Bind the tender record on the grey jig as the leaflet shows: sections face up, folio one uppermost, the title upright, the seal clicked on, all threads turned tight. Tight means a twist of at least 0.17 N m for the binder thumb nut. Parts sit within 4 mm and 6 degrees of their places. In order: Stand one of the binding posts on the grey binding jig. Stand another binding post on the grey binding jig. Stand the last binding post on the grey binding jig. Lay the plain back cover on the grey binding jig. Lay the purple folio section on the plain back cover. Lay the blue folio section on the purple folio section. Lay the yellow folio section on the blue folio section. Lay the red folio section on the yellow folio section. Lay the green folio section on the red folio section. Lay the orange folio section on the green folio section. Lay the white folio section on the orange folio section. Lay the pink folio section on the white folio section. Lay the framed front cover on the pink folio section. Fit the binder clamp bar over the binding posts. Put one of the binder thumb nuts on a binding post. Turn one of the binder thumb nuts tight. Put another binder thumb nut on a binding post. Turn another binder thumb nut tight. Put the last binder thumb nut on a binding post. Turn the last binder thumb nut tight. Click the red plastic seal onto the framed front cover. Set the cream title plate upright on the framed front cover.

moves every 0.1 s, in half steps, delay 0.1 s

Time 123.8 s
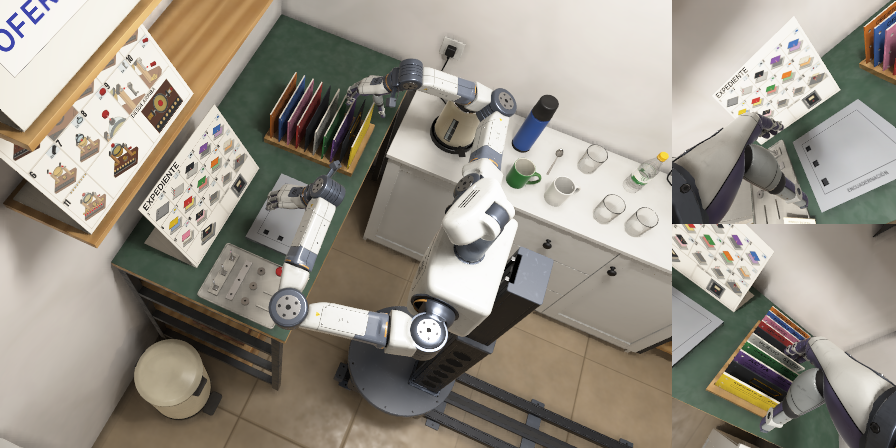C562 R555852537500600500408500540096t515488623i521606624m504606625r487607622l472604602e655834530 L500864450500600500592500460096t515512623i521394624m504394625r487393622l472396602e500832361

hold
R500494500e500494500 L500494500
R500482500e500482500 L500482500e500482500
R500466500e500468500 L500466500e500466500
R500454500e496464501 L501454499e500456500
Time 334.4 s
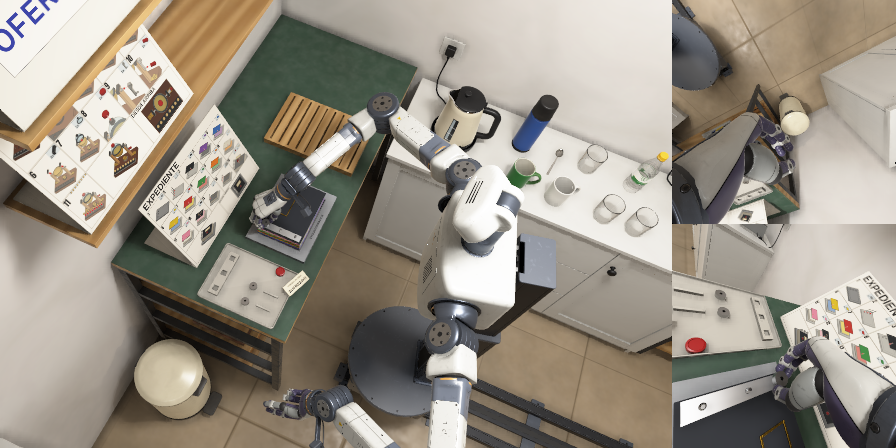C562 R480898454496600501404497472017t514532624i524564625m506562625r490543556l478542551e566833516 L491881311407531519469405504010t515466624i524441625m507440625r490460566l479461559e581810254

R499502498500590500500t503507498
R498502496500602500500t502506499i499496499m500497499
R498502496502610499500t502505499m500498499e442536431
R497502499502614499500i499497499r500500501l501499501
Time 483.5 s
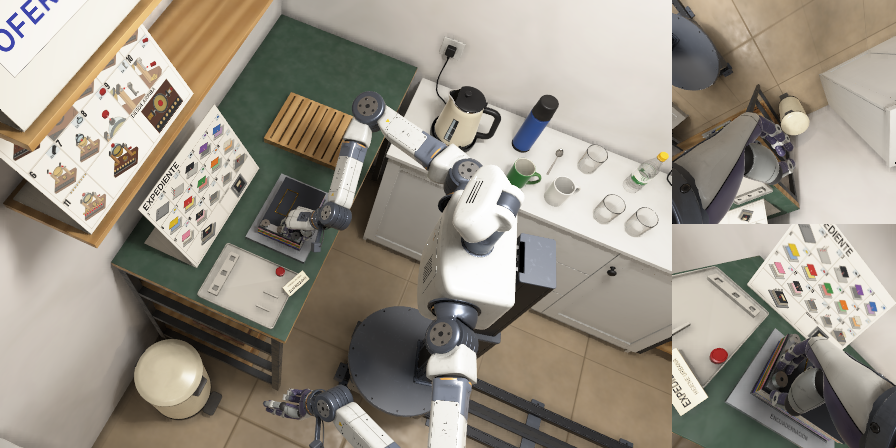C562 R505898444499600503403498525033t515523624i523570625m506571626r490541560l479540556e554820508 L491880311407531519470405504010t515466624i524441625m507440625r490460566l479461559e581810254

R501500502498386501500r500500503l500500502e555448547 Le499498503
R499500503498396501500r500500502
R496496502498416501500r500500502
R498496501498432501500r500500502l500500501
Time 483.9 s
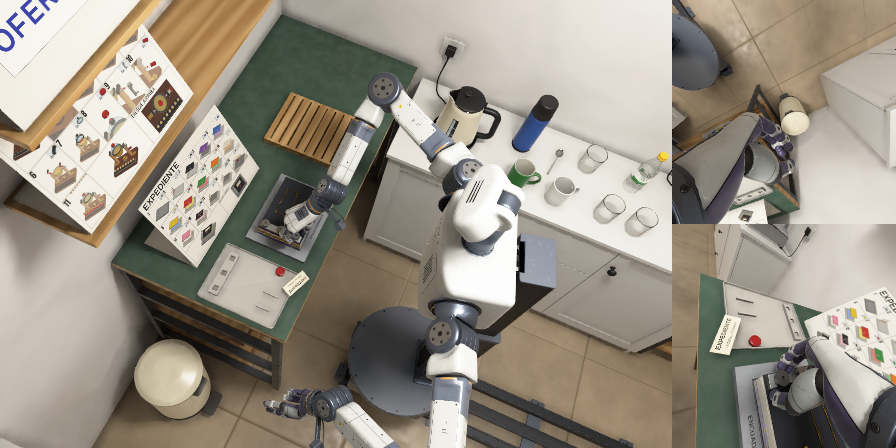C562 R505898444497600502414499449032t515524624i523570625m506571626r490541565l478540558e564809517 L491881311407531519469405504010t515466624i524441625m507440625r490460566l479461559e581810254

R500498500498440501500e458400443
R497498504500460500500e466428450
R493496504500480500500l501499501e486474478
R497498499498486501500e504512507
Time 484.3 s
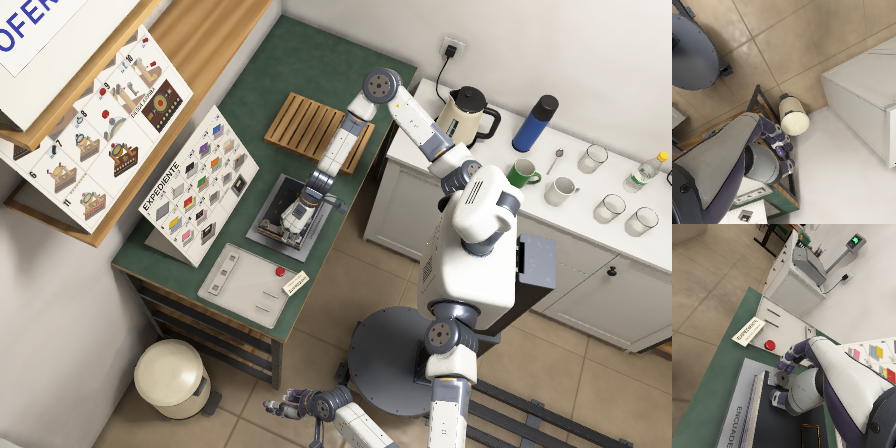C562 R505898444497600501438498421032t515524625i523570625m506571626r490540566l478540559e558793509 L491881311407531519469405504010t515466624i524441625m507440625r490460566l479461559e581810254

R498500501498488501500
R501502502500486500500
R500500500500486500500
R500500500500486500500
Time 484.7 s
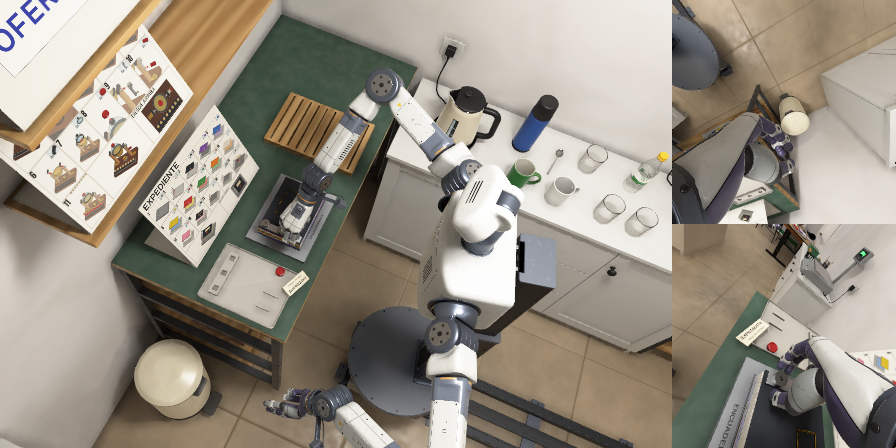C562 R504898444496600500446498416032t515524625i523570625m506571626r490540566l479539560e561799513 L491880311407531519469405504010t515466624i524441625m507440625r490460566l479461559e581810254

R500500500500486500500
R502500499500488500500e511534512
R501500502500488500500
R501500502500486500500
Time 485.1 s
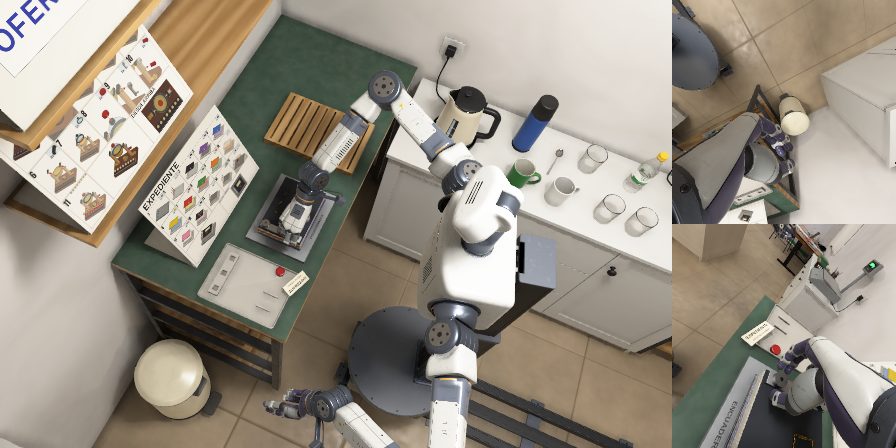C562 R504898444496600499456498410032t515524625i523570625m506571626r490540566l479539560e564808517 L491881311407531519469405504010t515466624i524441625m507440625r490460566l479461559e581810254

R500500500500486500500e506530506
R499500498500488500500
R500500500500488500500
R500500500500486500500e504520503
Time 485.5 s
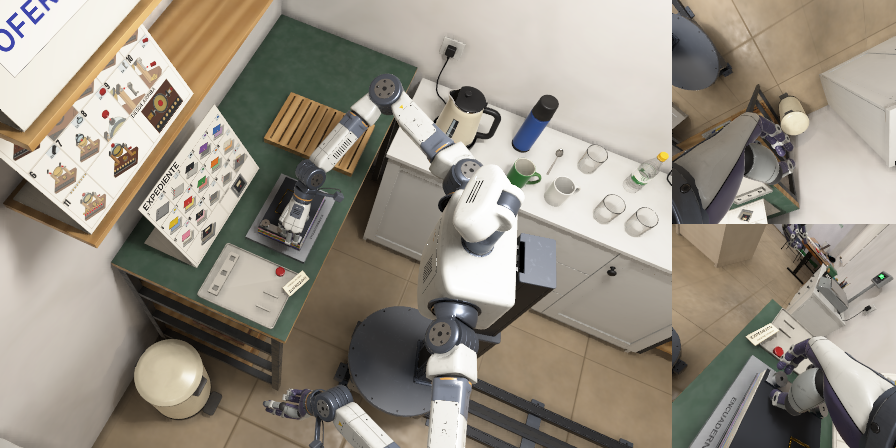C562 R504898444496600499464498407032t515524625i523570625m506571626r490540566l479539560e565812518 L491880311407531519470405504010t515466624i524441625m507440625r490460566l479461559e581810254

R500500500500486500500
R498500501500476500500e499530498
R498500501500444500500
R499502503502416499500
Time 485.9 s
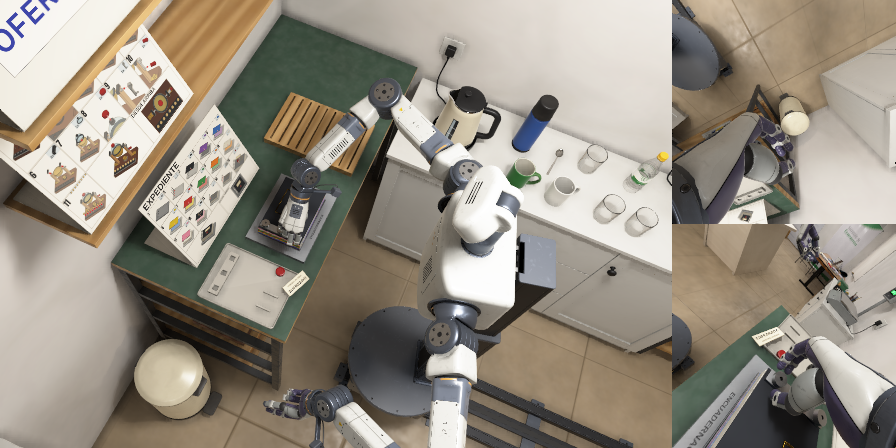C562 R504898444496600499482498402032t515524625i523570625m506571626r490540566l479539560e565817518 L491881311407531519469405504010t515466624i524441625m507440625r490460566l479461559e581811254

R497500499502400499500
R496500497500390500500e429516432
R496500497500388500500
R497500499502388499500e428502414
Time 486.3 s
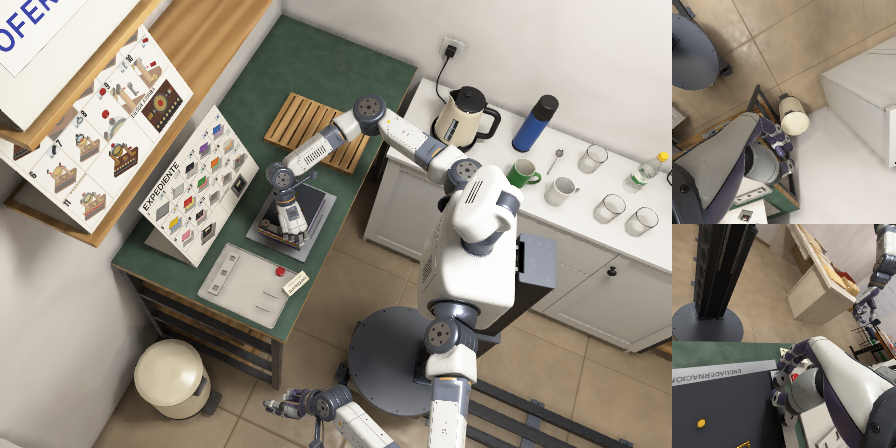C562 R504898444498600496555498417032t515524625i523570625m506571626r490540566l479539560e555825508 L491880311407531519469405504010t515466624i524441625m507440625r490460566l479461559e581810254

R499502498502386499500e433492411
R497500499503386501500e442480415
R497498499504396500500
R497498499504412500500
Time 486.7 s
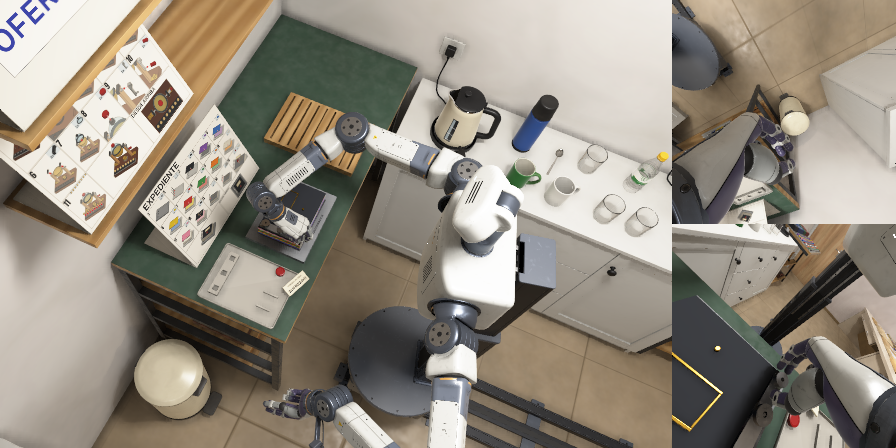C562 R504898444502600496600498494032t515524625i523570625m506571626r490540566l479539560e539823487 L491881311407531519469405504010t515466624i524441625m507440625r490460566l479461559e581810254

R497500499503446501500e485488469
hold
hold
hold
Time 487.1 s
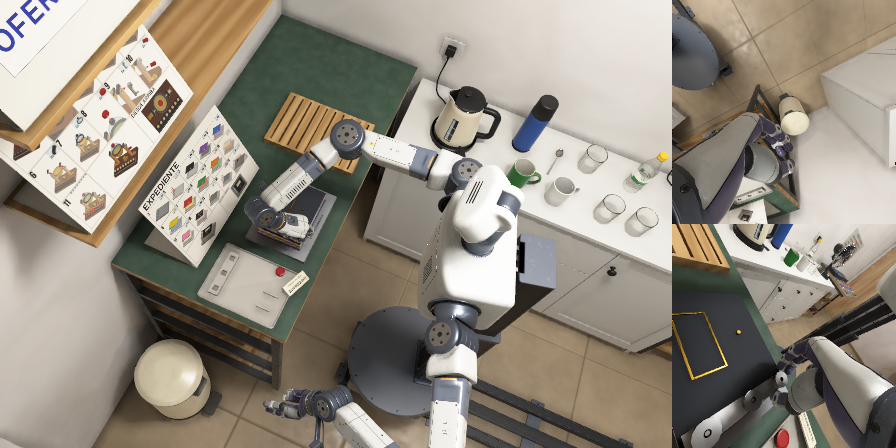C562 R504897444502600497598498517032t515524625i523570625m506571626r490540566l479539560e537822483 L491880311407531519470405504010t515466624i524441625m507440625r490460566l479461559e581810254

R500500500t500505500i500495500m500495500
Rm500494500
Rt500505500i500495500m500494500
R501498502t500504499m500498499
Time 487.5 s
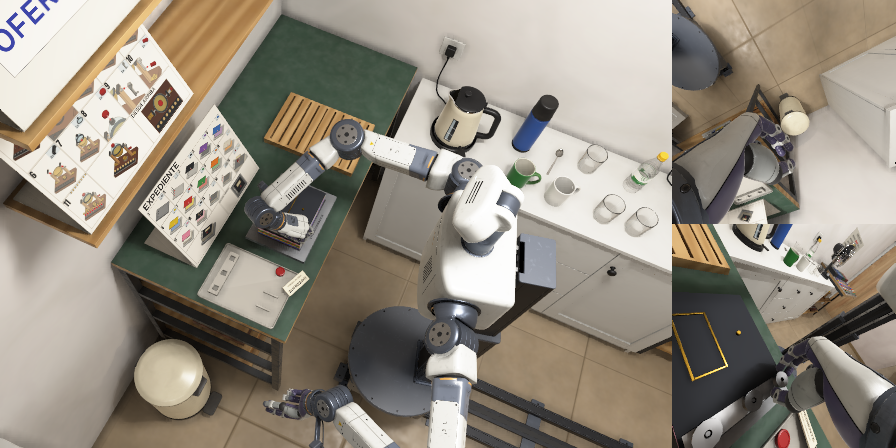C562 R504898444502600497598498517023t515528625i523566625m506566626r490540566l479539560e537822483 L491881311407531519469405504010t515466624i524441625m507440625r490460566l479461559e581810254

Rt501515496i499493498m500493497r500500498l500501498
Rt502524491i499488496m500488495r500500497l500500497
R500500500t503524491m500488495l501500497
R500500500500504500500t502522492r500500497l501500497
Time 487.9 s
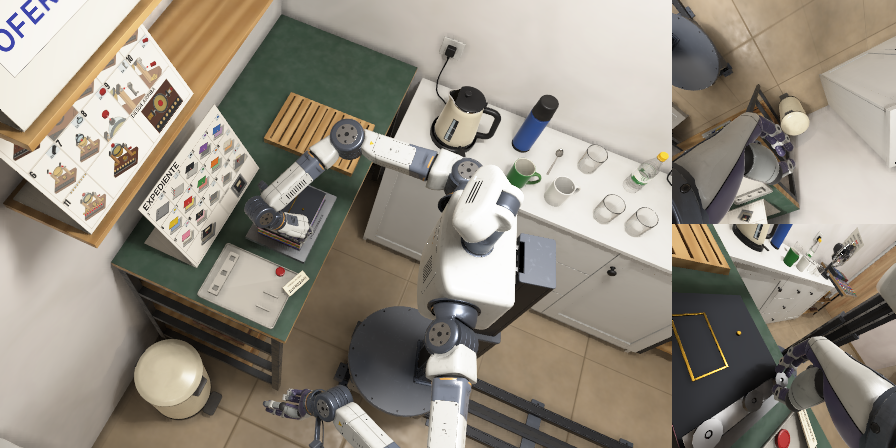C562 R504897444502600497599498517016t515532624i524562625m506564625r490540564l479539557e537821483 L491881311407531519469405504010t515466624i524441625m507440625r490460566l479461559e581810254

R501502502500516500500t502520493i498491497r500500497
R501502502500550500500t502518494i498492498m499490496r500500497l500500498
R502502504500586500500t502516495i498493498m500492497r500500497l500500498e528508551
R502502504500606500500t502514496i499494498l500500498
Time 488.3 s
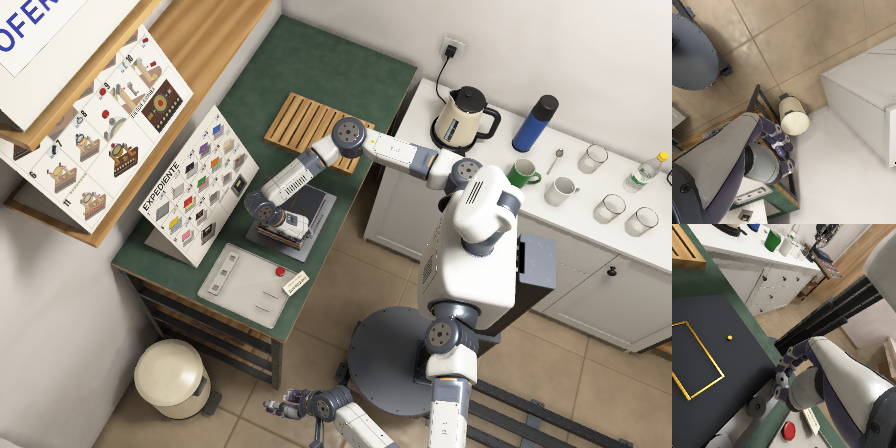C562 R504898444501600497600499491016t515532624i524562625m506563625r491540561l479539555e539823486 L491881311407531519469405504010t515466624i524441625m507440625r490460566l479461559e581810254

R502502504500612500500t502512497i499495499m500494498r500501497l500501498e553504580
R503502501498612501500t502511497i499496499
R503502501498614501500t502510497l500501499e572498586
R503502501498614501500t502508498i499497499m500495499r499501499l500501499e576490581
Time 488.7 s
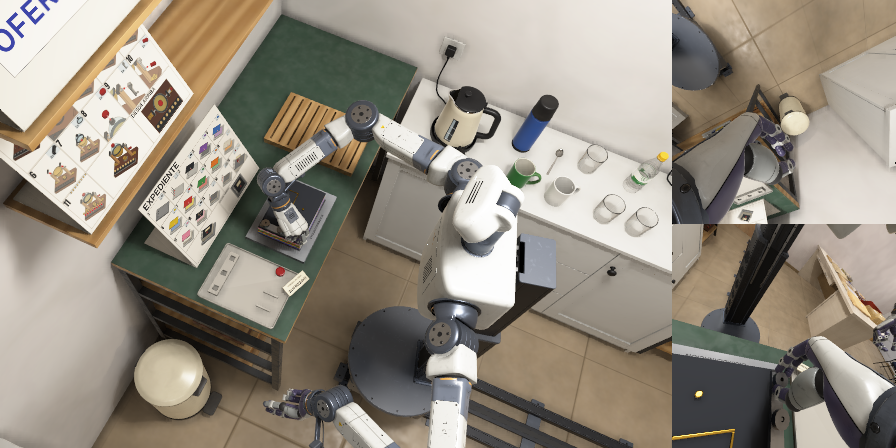C562 R504898444498600498551499414017t515531624i524562625m506564625r491541557l479540552e553823506 L491880311407531519470405504010t515466624i524441625m507440625r490460566l479461559e581810254

R503502501498610501500m500495498r499501499e572478570
R503502501498598501500t501507498l500501499
R503502501498584501500r500501499
R503502501498574501500t501509498i499495499m500494498e522454520
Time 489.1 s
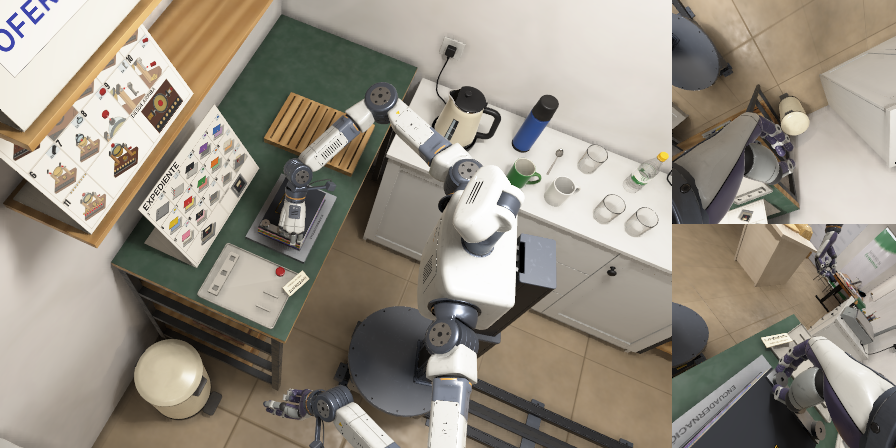C562 R504898444497600499480498402017t515531624i523563625m506564625r490542556l478542551e565818517 L491881311407531519469405504010t515466624i524441625m507440625r490460566l479461559e581810254

R503502501500560500500t502511497i499495498m500493497r500501499
R501502502500546500500i499494498m500492497
R501502502501540502500e494456494
R503502501501538502500e498482496
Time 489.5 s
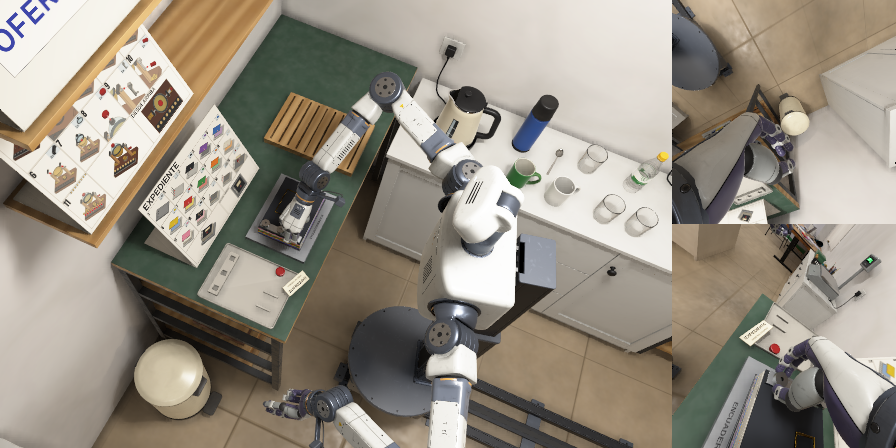C562 R504898444497600500448498415017t515532624i524563625m506564625r490543556l478542551e565810518 L491881311407531519469405504010t515466624i524441625m507440625r490460566l479461559e581810254

R504502498500536500500e513514511
R503502501500538500500
R503504501500550500500
R502504499502566499500
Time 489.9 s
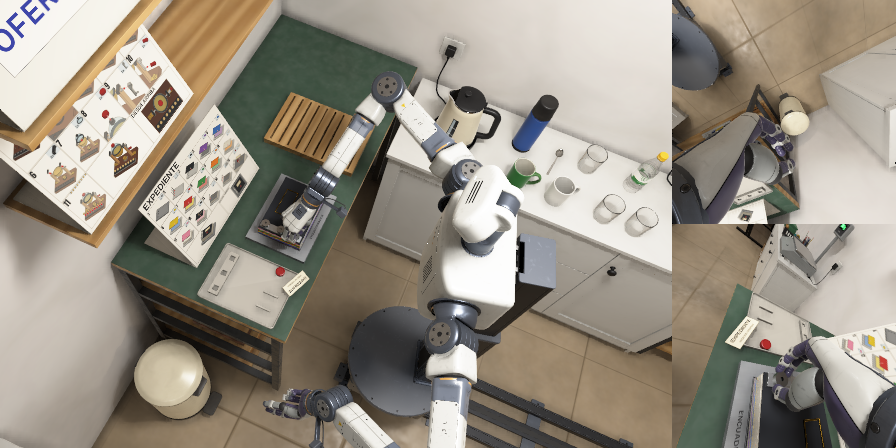C562 R505898444497600500422498438017t515532624i524563625m506564625r490543556l478542551e568814520 L491880311407531519469405504010t515466624i524441625m507440625r490460566l479461559e581810254

R500502500500574500500
R500502500500588500500e481552483
R500502500500602500500
R499502498502610499500e437548443
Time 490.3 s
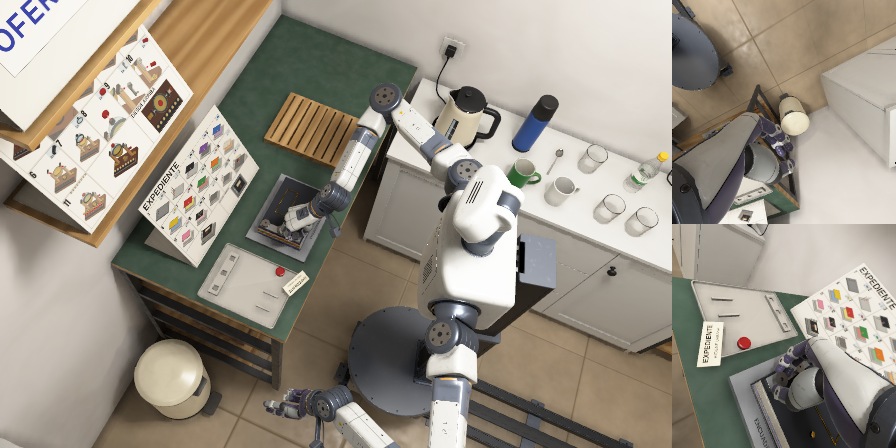C562 R505898444498600501401498488017t516532624i524563625m506564625r490543556l478542551e567824519 L491881311407531519469405504010t515466624i524441625m507440625r490460566l479461559e581810254

R499502498502614499500
R498502501502614499500e431546419
R498502501502614499500
R500502500504604498500t500512496m500494498e442516422
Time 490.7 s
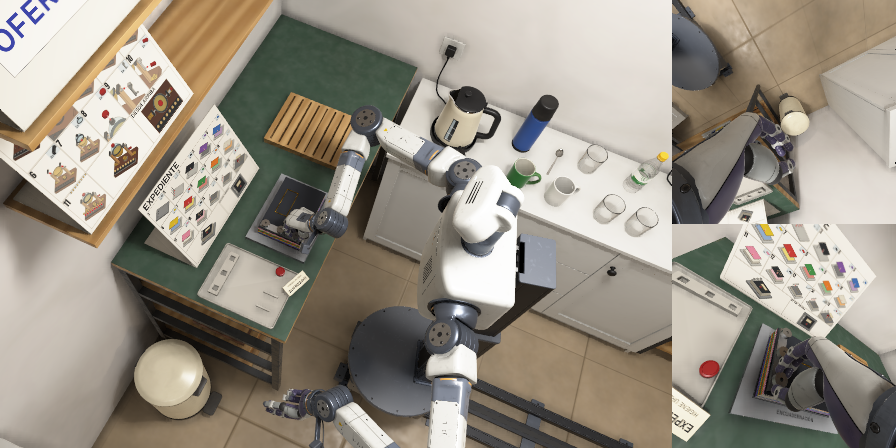C562 R504898444499600502432498574017t516531624i523562625m506563625r490543556l478542551e552837501 L491881311407531519469405504010t515466624i524441625m507440625r490460566l479461559e581810254

R502502499503588496500e447480436
R502502499501556497500e464474458
R502502499502522499500t501514496
R503500501500504500500i499494498m500493497
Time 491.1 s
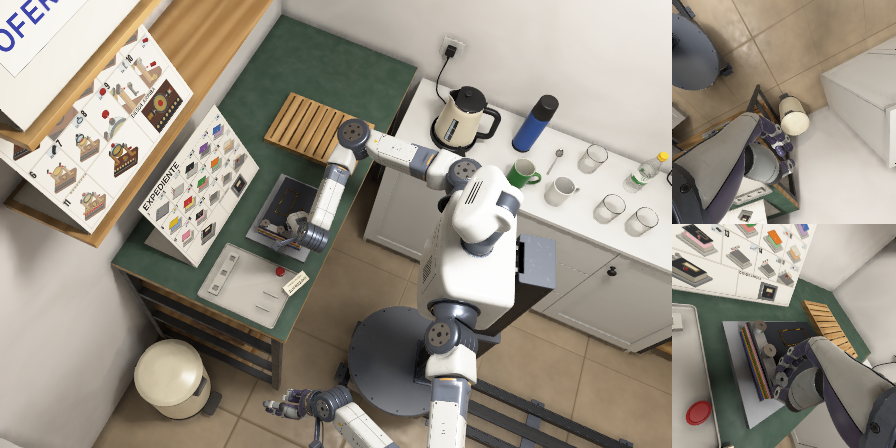C562 R504898443501600502469498595017t515531624i524562625m506563625r490543556l478542551e544833492 L491881311407531519469405504010t515466624i524441625m507440625r490460566l479461559e581810254

Rt502515495
Rt501513497i499495499m500494498
R500500500502496499500t500505499i499498500m500498500
R500500500500492500500t500499500i500501500m500501500e497482504
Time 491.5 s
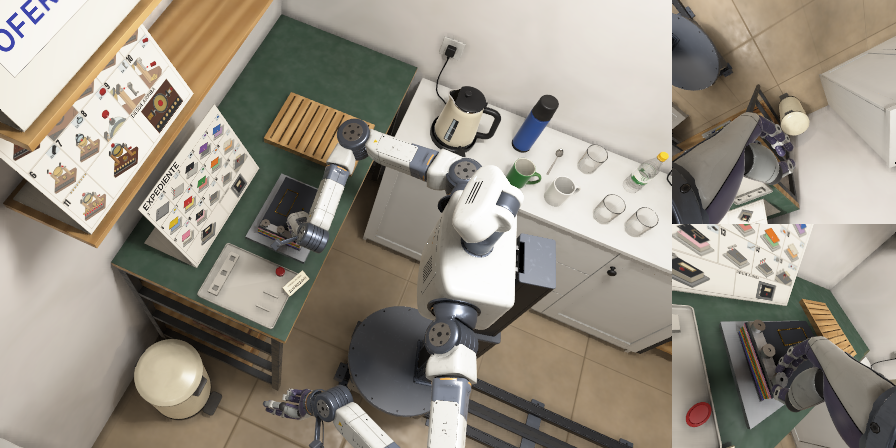C562 R504898444501600502470498595017t516531624i524562625m506563625r490543556l478542551e544833492 L491881311407531519469405504010t515466624i524441625m507440625r490460566l479461559e581810254

R500500500500460500500t500497500i500503500m500503500e502456520
R500500500500420500500t500496500i500505500m500505500
R501500502500396500500t499494500i500506500m500505500r500499504l500499503
R503498501500390500500
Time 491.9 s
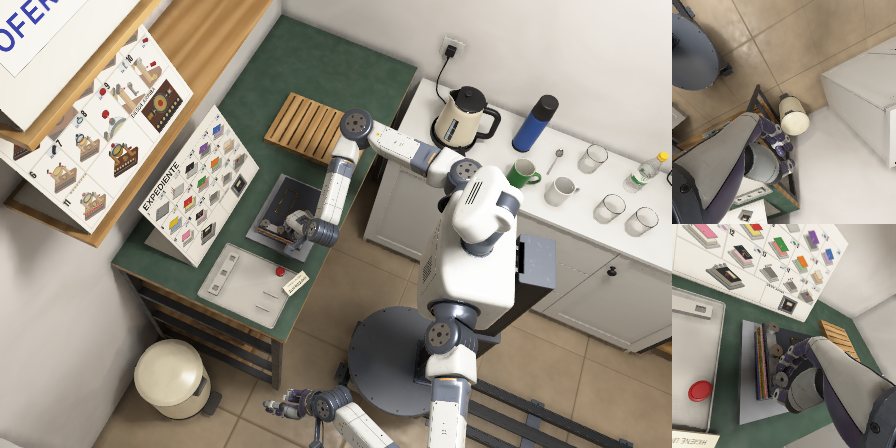C562 R504898444500600503427498569027t515526624i524568625m506569625r490542557l478541551e548825500 L491881311407531519469405504010t515466624i524441625m507440625r490460566l479461559e581810254

R503498501500386500500r500497504l501498506
R503498501500386500500r500499505e573464576
R501500502498386501500r500499505l500500503e569456565
R501500502498386501500r500500504l500500502
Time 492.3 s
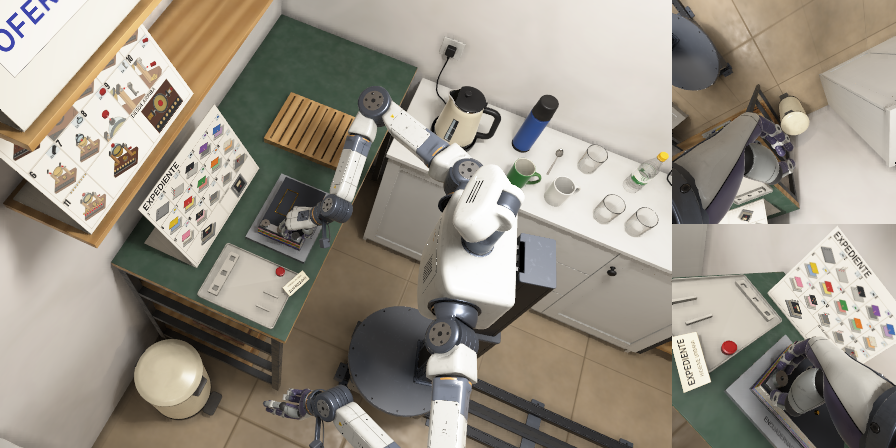C562 R505898444498600503400499490032t515523624i524570625m506570625r490540563l479540557e561816515 L491880311407531519470405504010t515466624i524441625m507440625r490460566l479461559e581810254

R501498502498402501500l500500502e530444522
R498494501496424502500
R497498499498436501500r500500501e476420472
R497500499500442500500e453398443
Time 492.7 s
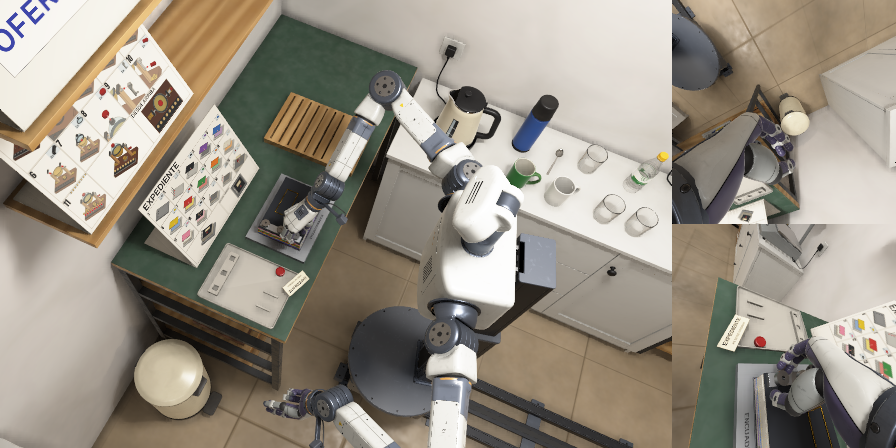C562 R505898444497600501421498439032t515523624i524570625m506570625r490540565l478540559e565807517 L491880311407531519469405504010t515466624i524441625m507440625r490460566l479461559e581811254

R496498502500460500500e460424447
R495496503498478501500e484466475
R496500500498486501500
R498500501500486500500
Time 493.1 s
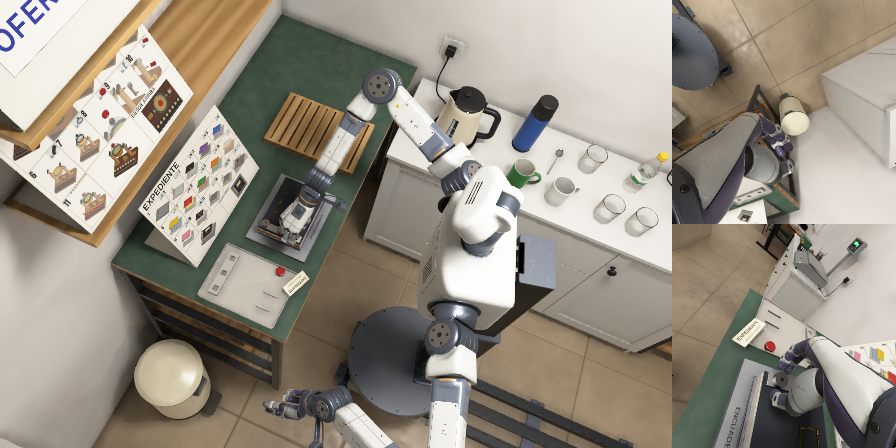C562 R504898444496600500440498420032t515523624i524570625m506570625r490540566l478540559e558793509 L491881311407531519469405504010t515466624i524441625m507440625r490460566l479461559e581810254

R503500501500484500500
R503500501500482500500
R500500500500484500500
R500500500500486500500e517540518
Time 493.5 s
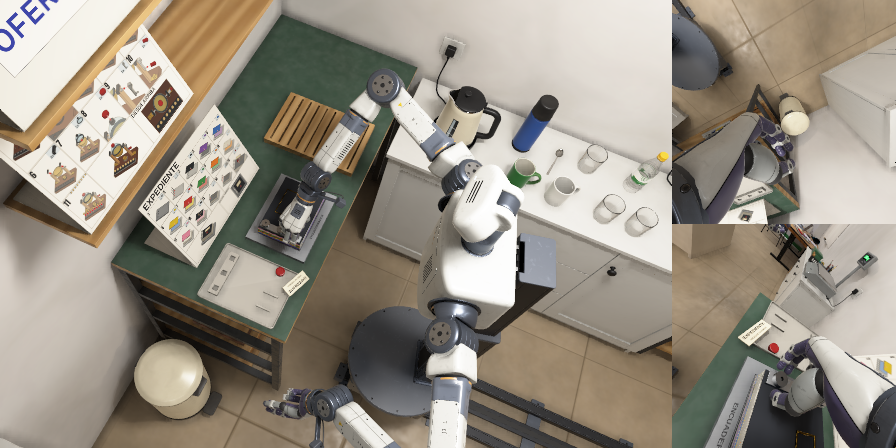C562 R504898444496600499450498414032t515523624i524570625m506570625r490540566l478540559e562803515 L491880311407531519469405504010t515466624i524441625m507440625r490460566l479461559e581810254

R500500500500486500500
R501500502500484500500
R500500500500484500500e505530504
R500500500500484500500
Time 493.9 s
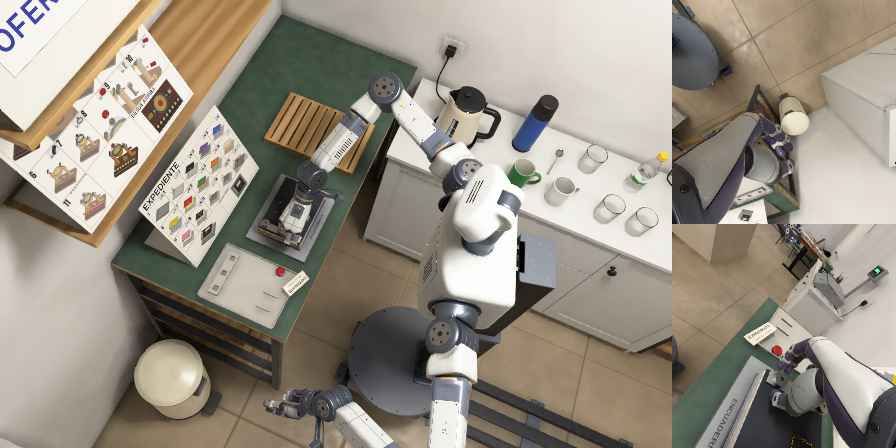C562 R505898444496600499460498408032t515523624i524570625m506570625r490540566l478540559e565810517 L491881311407531519469405504010t515466624i524441625m507440625r490460566l479461559e581810254

R500500500500486500500
R500500500500486500500e503524501
R500500500500478500500e503536501
R499502503500446500500e489556488
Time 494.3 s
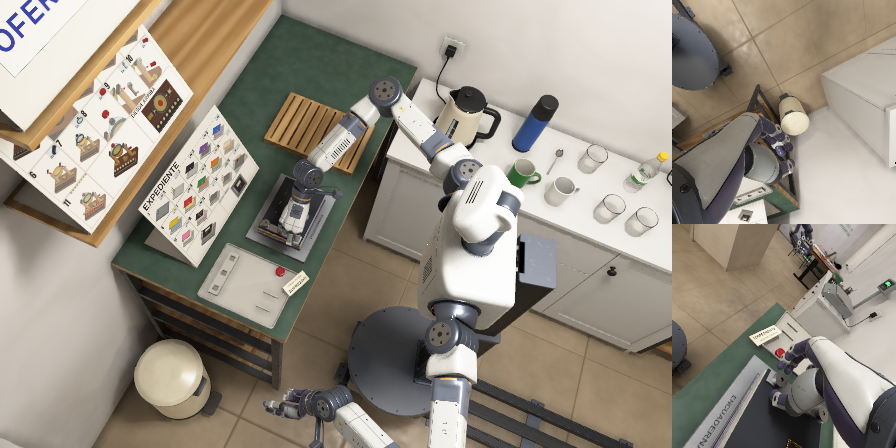C562 R505898444497600499471498404032t515523624i524570625m506570625r490540566l478540559e566815518 L491880311407531519469405504010t515466624i524441625m507440625r490460566l479461559e581810254

R496502502500416500500
R497500499500398500500
R496500497500390500500e430516434
R496500497502388499500
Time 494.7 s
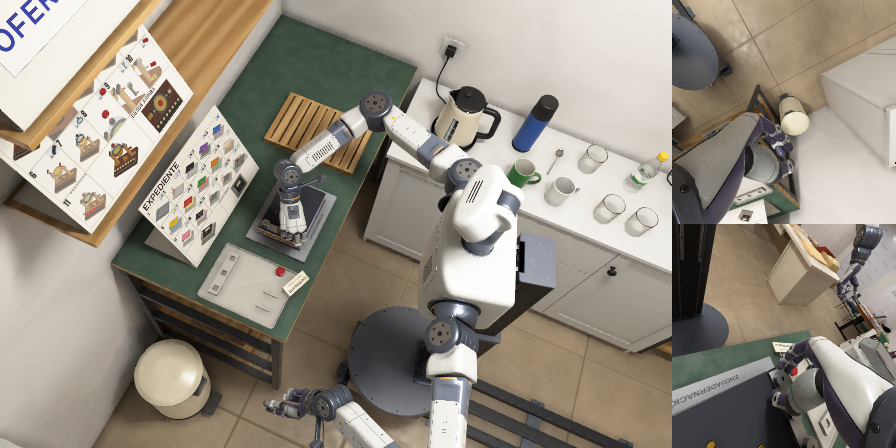C562 R504898445497600497534498406032t515523624i524570625m506570625r490540566l478540559e560825512 L491880311407531519469405504010t515466624i524441625m507440625r490460566l479461559e581810254

R496498497503386501500e426496415
R499500498503388501500e432488414
R497500499503388501500e440480414
R497500499503394501500
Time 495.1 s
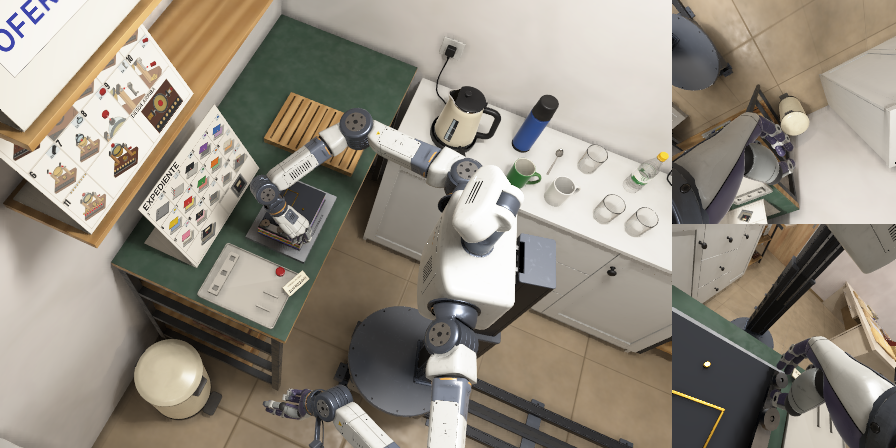C562 R504898444500600495596498473032t515523624i524570625m506570625r490540566l478540559e542824491 L491881311407531519469405504010t515466624i524441625m507440625r490460566l479461559e581810254

R497498499504408500500
R497498499504442500500
R498500501503476501500
hold
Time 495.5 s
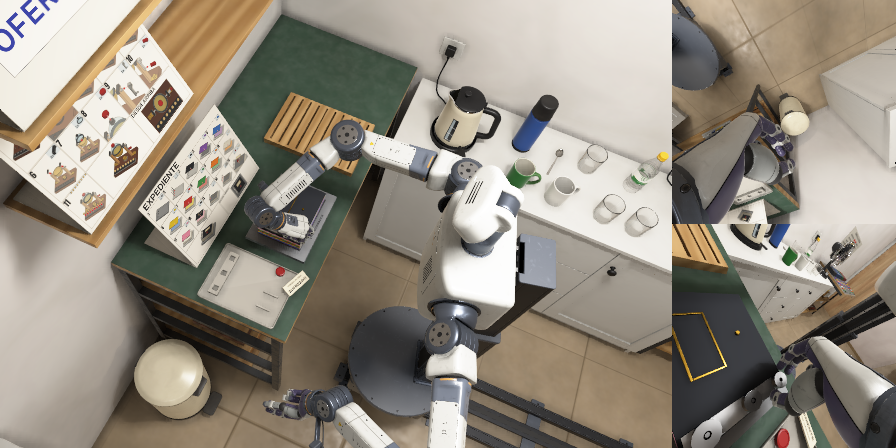C562 R504897444502600497598498517032t515523624i524570625m506570625r490540566l478540559e538823484 L491881311407531519469405504010t515466624i524441625m507440625r490460566l479461559e581810254

hold
Rt500503500i500498500m500497500
R499498498t500504500i500496500m500495500
Rt500504500
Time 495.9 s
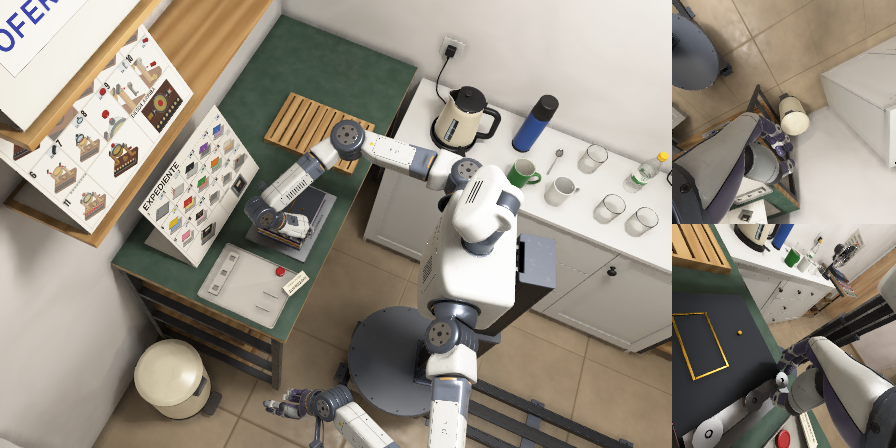C562 R504898444502600497598499518027t515526624i524568625m506567625r490540566l478540559e538823483 L491881311407531519469405504010t515466624i524441625m507440625r490460566l479461559e581810254

Rt500504500i500496500m500495500
Rt500504500i500496500m500497500
Rt500502500i500499500m500499500
Rt501514496i499494498m500494497r500500498l501500499
Rt502522493i498491497m499490496r500500497l501500497
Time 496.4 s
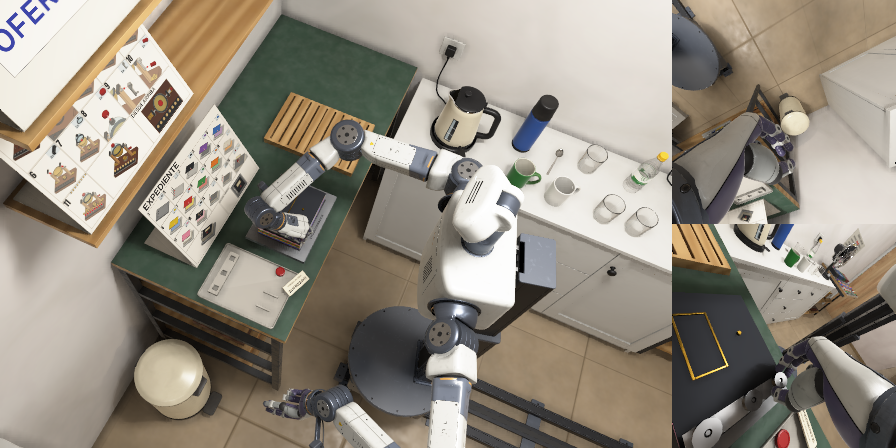C562 R504897444502600497598499518020t515529624i524564625m506564625r490540566l478540559e538823483 L491881311407531519469405504010t515466624i524441625m507440625r490460566l479461559e581810254

Rt502515495i499493498m499492497r500500497
R500500500500504500500t502516495i499492498r500500497l500500498e500494500
R500502500500514500500t501514495r500500497l500500498e502494504
R501502502500546500500i499493498r500500497l500500498
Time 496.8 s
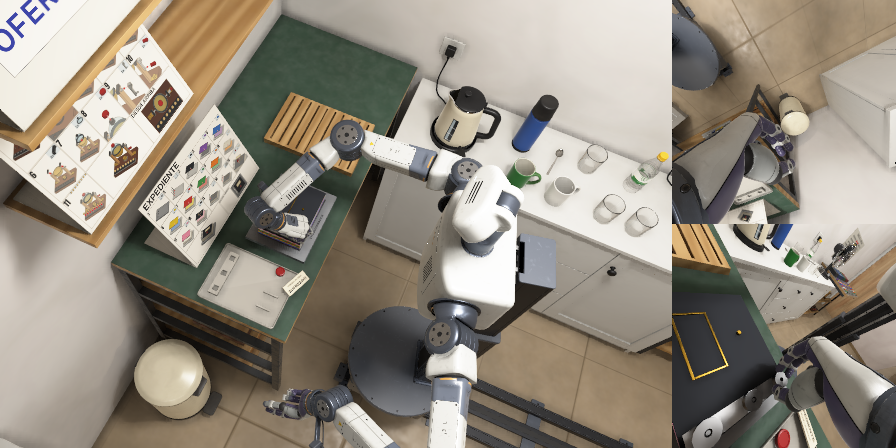C562 R504898444502600497599499516017t515532624i524564625m505562625r490540562l479540556e538822483 L491880311407531519469405504010t515466624i524441625m507440625r490460566l479461559e581810254

R501502502500582500500t501513496r500500497l501501498
R501502502498604501500r500501497l500501498e535510565
R502502504498612501500t502514495i498492497l500501498
R502502504497610499500t502516495r500501498l500500498e558502582
